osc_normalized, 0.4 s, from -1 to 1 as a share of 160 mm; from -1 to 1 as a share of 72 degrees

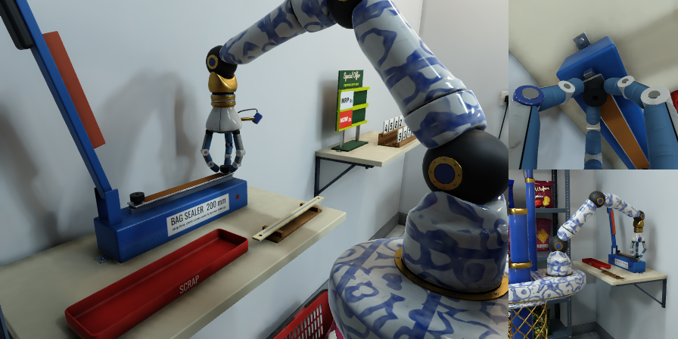R 580 -28 959, 0 1 -100, -53 85 1, 29, tips 0 -21 146, 19 12 146, -21 12 147. Base. Camera -2 558 1194, 61 -74 -29, -77 -64 -1

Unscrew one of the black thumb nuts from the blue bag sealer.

[0.001, -0.003, 0.004, -0.005, 0.003, -0.664, 0.48, 0.000, -0.014, 0.006, 0.009, -0.001, 0.000, 0.004, -0.003, 0.000, 0.000, 0.000, 0.000]
